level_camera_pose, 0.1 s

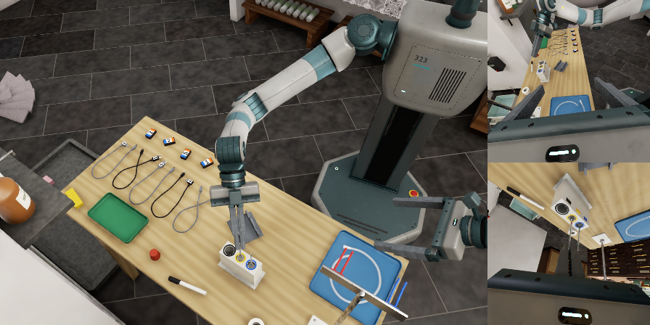R -32 937 405, 8 71 -70, 99 0 12, 3. L 339 822 406, -68 61 41, 52 1 85, 128. Camera 1133, -2 81 59, 100 2 0
R492734351508571430599500512003 L585706351432561541552501585128

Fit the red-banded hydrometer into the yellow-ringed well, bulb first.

R492737351508571430599500512000
